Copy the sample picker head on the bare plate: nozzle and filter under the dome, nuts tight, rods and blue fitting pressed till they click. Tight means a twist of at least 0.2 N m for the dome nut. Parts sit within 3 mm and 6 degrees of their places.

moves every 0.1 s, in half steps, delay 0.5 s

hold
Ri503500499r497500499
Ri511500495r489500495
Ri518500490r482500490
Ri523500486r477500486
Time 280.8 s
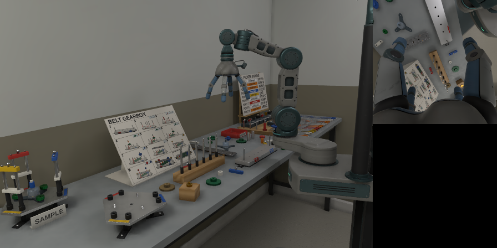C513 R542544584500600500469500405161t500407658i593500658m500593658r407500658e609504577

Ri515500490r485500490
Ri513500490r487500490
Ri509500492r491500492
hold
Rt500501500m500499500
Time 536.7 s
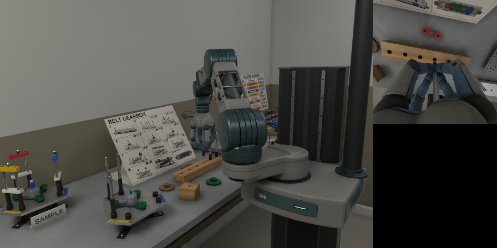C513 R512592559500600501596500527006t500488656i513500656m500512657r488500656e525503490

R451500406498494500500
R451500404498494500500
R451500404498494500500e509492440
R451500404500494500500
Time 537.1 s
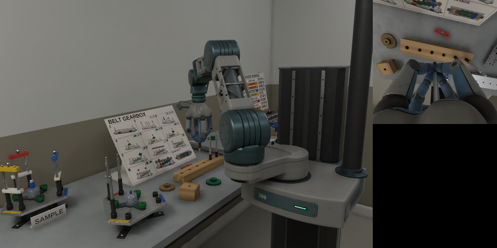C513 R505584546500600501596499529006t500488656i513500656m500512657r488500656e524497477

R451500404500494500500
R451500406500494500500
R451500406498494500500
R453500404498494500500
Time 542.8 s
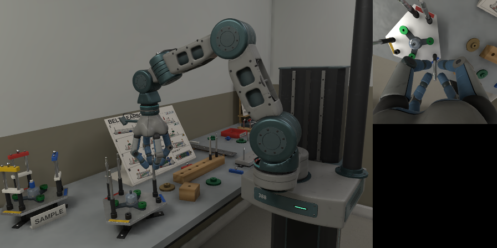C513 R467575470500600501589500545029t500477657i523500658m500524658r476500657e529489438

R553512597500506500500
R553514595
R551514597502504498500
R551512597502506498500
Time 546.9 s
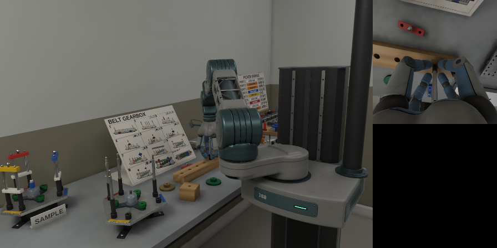C513 R520609569500600500596500528029t500477657i523500658m500524658r476500657e526514504

Rt500506500i495500500m500494500r506500500
Rt500506500i495500500m500494500r506500500
Rt500505500m500495500r505500500
Rt500506500i495500500m500494500r506500500
Rt500501499i497500500m500499499r506500500
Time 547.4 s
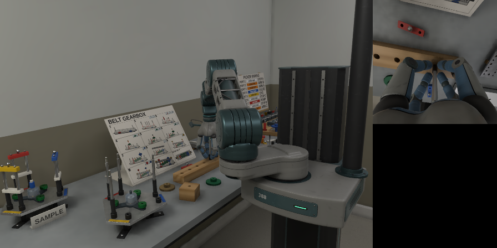C513 R520609569500600500596500528021t500480658i519500658m500519658r479500658e526514504

Rt500507496i491500495m500489494r509500495
Rt500518489i474500483m500472482r525500483
Rt500528481i461500469m500460468r538500468
Rt500530479i459500465m500457464r541500465
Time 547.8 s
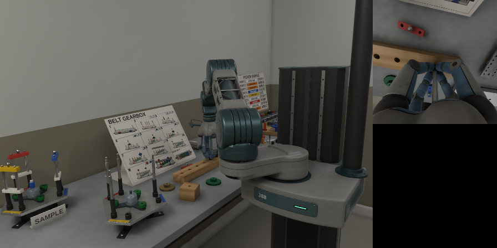C513 R520609569500600500596500528010t500486658i515500658m500515658r485500658e526514503

Rt500529479
hold
hold
R500492500t500528480
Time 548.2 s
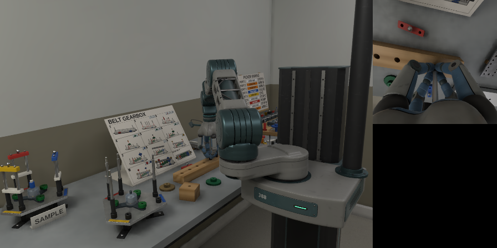C513 R520609569500600500596500528007t500487657i513500657m500513658r487500657e526514504

R500482500
R500468500
R500452498
R500434500
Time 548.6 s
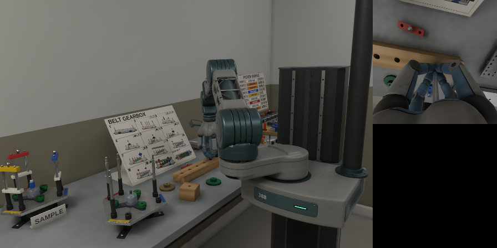C513 R520609569500600500596500528006t500488657i513500657m500513657r488500657e526514504

R499422496
R494420485500494500500
R485426468498488500500
R473448443498478500500
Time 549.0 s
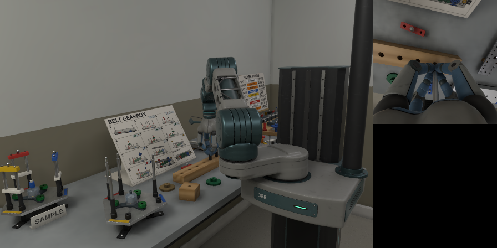C513 R520603569500600500596500528006t500488657i513500657m500513657r488500657e526511502

R462470423500470500500
R455482408500464500500
R453484404500462500500
R453486404498462500500
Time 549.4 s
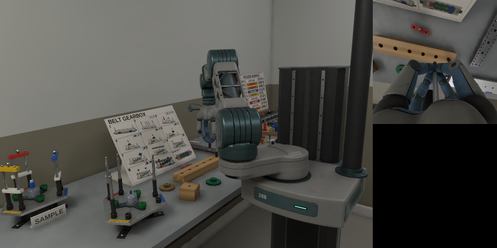C513 R519586566500600500595500532006t500488657i512500657m500513657r488500657e526504496

R455486402498462498500e509484424
R457486401498462498500
R458486401498462500500
R458484401498462500500
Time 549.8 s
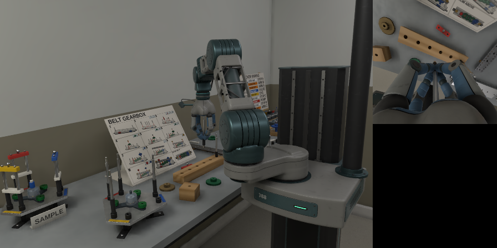C513 R510581547500600501584500554006t500488657i512500657m500513657r488500657e526497479

R460484399500462500500
R460484399500462500500
R460484401498462500500
R461484403498460498500
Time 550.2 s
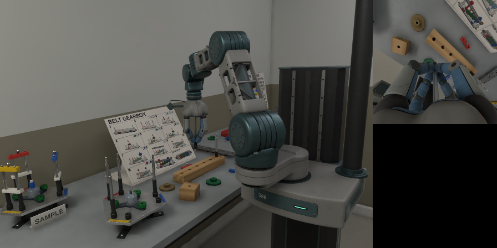C513 R501578526500600500565500576006t500488657i512500657m500513657r488500657e529493463

R460484401498462500500
R462482399498462500500
R462482401500462500500
R460484401500462500500
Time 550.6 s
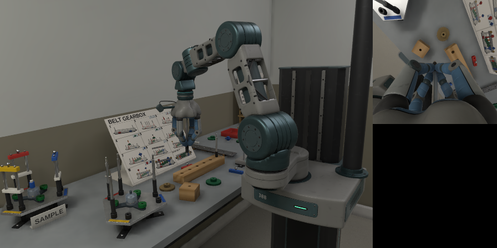C513 R492575505500600501541500591006t500488657i512500657m500513657r488500657e533489449

R460486401498462500500
R459488403498462500500
R453492406500462500500
R446506411500462500500
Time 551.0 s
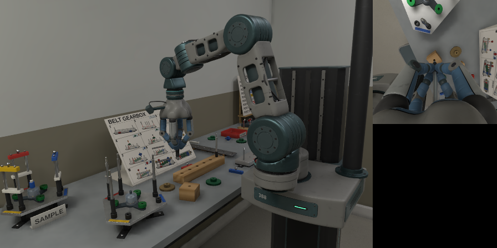C513 R484571484500600501514499599006t500488657i512500657m500513657r488500657e538487439

R439520418498460500500
R432528425498460500500t500527481m501458464r540500465
R429534430498462500500e446526492
R431540434498466500500e444532490
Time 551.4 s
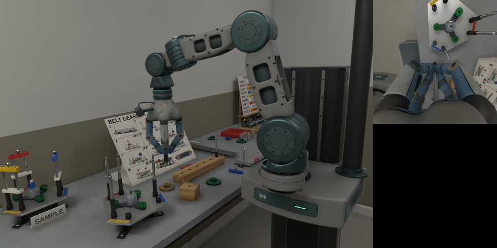C513 R475569463500600501486499599006t500488657i512500657m500513657r488500657e539487432

R441546442500470502500
R457556460500478502500
R474562478498486502500
R489552492
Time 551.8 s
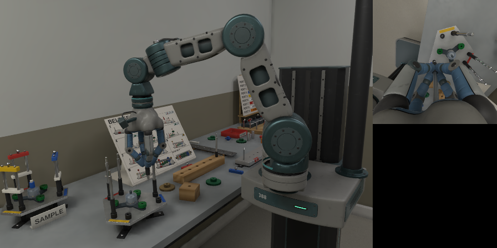C513 R462574446501600500458500591006t500488657i512500657m500513657r488500657e529491430

R498536500
R502518502
hold
hold
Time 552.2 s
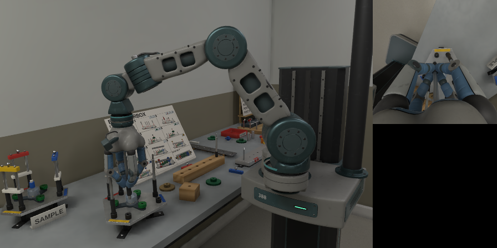C513 R452586437501600500443500582006t500488657i512500657m500513657r488500657e519497428

hold
R498502502
R496506503
R496512503
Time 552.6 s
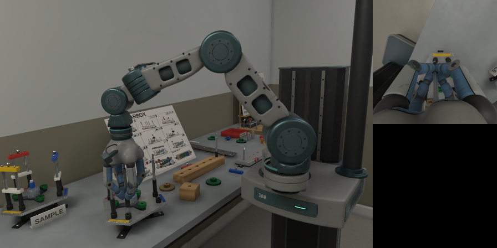C513 R452590436500600500443500582006t500488657i512500657m500513657r488500657e518498429

R498518502502500500500
R500520502
R500518500
R500514498
R500508498
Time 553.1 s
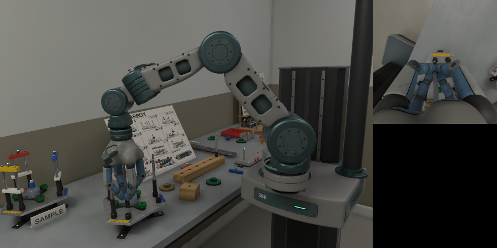C513 R451592437500600500443500582006t500488657i512500657m500513657r488500657e517498429

R502504498
hold
hold
hold
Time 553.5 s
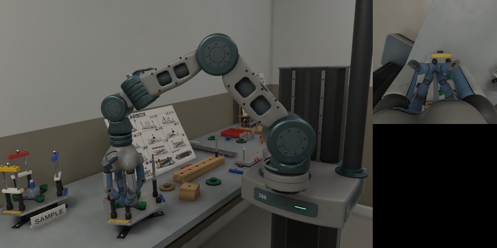C513 R451596437500600501443500582006t500488657i512500657m500513657r488500657e516500429

R500508500
R500514500
R500518500
R500522500
Rt500529480
hold
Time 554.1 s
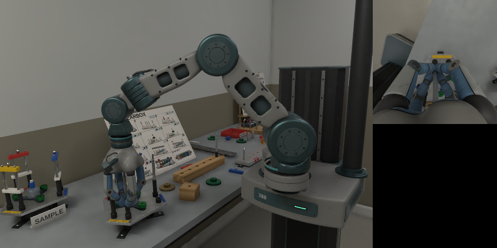C513 R451596437500600501443499582006t500488657i512500657m500512657r488500657e516500429

R500512500
R500504500
R500498500
R500492500
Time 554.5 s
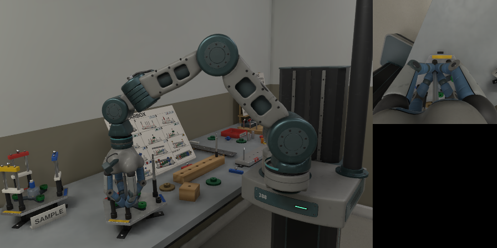C513 R451596437499600501443499582005t500488657i512500657m500512657r488500657e516500429

hold
hold
R500496500t500522485i468500476m500466475r532500476
R500498500t500508496i488500494m500488494r512500494
Rt500499500i501500500m500501500r499500500
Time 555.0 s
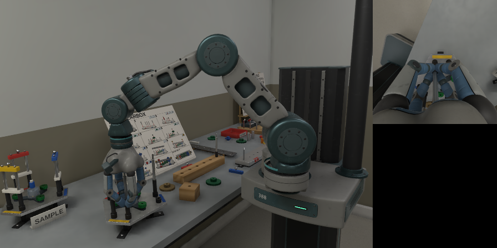C513 R451596437500600501443499582006t500488657i512500657m500512657r488500657e516500429

R500496500t500497500i503500500m500503500r497500500
R500490500t500495499i505500499m500505499r495500499
R500476500t500491499i509500499m500510499r491500499
R500450500t500492500i508500500m500508500
R500426500t500495501i505500501r495500501
R500406502
